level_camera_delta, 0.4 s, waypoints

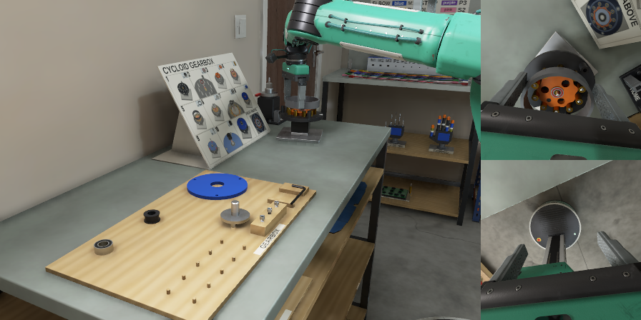R 500 25 1221, -1 100 -1, 62 1 78, 110. L 174 280 1365, 0 100 0, -27 0 96, 102. Base. Camera 403, 0 33 94, 100 0 0

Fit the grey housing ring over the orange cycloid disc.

R500500500501500499500 L498508500500500500490 B500499500
